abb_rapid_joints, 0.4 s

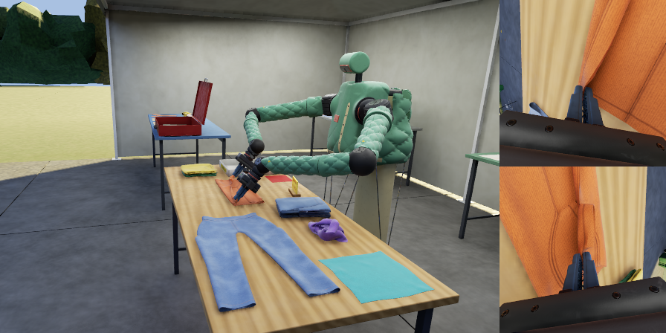R joints 78 39 -100 115 -146 73 -1, 772 -81 61, 62 0 -79, 79 0 62, 4. L joints 67 50 -87 107 34 -62 -19, 847 234 33, 62 0 -78, -78 0 -62, 4. Torso joints 677. Base. Camera 1311 1872 644, -30 -92 -25, -95 30 3
T_ROB_R: MoveAbsJ [77.7,38.7,-100.4,114.8,-146.5,73.4,-1.3], vmax, fine, tool0;
T_ROB_R: g_MoveTo 4.0;
T_ROB_L: MoveAbsJ [67.0,49.7,-87.2,106.5,34.2,-62.5,-19.5], vmax, fine, tool0;
T_ROB_L: g_MoveTo 3.9;
Set_torso [677.0];
Set_base [0.0,0.0,0.0];

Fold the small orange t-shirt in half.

T_ROB_R: MoveAbsJ [74.8,38.8,-101.7,115.6,-154.4,73.7,2.1], vmax, fine, tool0;
T_ROB_R: g_MoveTo 5.9;
T_ROB_L: MoveAbsJ [65.4,50.2,-87.1,107.5,29.4,-61.3,-16.9], vmax, fine, tool0;
T_ROB_L: g_MoveTo 5.5;
